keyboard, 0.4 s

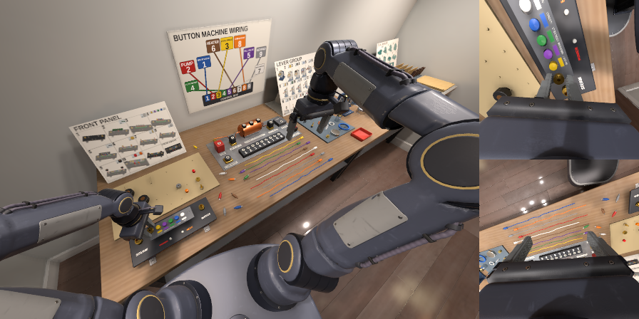R 222 349 424, 0 100 0, -95 0 -31, 110. L -336 621 192, 0 100 0, 8 0 -100, 28. Base. Camera 704, 0 75 66, 100 0 0

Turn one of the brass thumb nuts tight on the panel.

L> q47
